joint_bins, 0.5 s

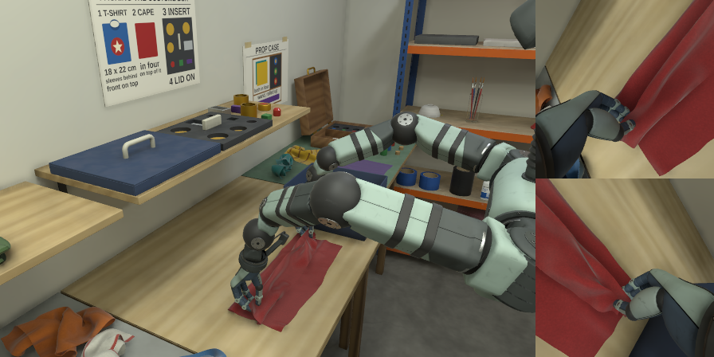R joints 106 17 46 66 50 -19 -35, 588 -178 32, -42 0 -91, 91 1 -42, 0, tips 13 35 103, 17 48 105, 3 48 104, -11 45 102. L joints 110 16 40 74 44 -19 -27, 574 170 32, -41 -1 -91, -91 -1 41, 0, tips 14 -37 102, 18 -49 104, 3 -49 104, -11 -45 102. Torso joints 690. Base. Camera 161 860 693, 45 -81 -39, -88 -48 0

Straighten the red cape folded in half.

127 137 138 141 129 150 129 0 128 128 128 128 128 128 128 128 128 128 128 128 127 135 135 138 129 147 128 0 128 128 128 128 128 128 128 128 128 128 128 128 127 128 128 128
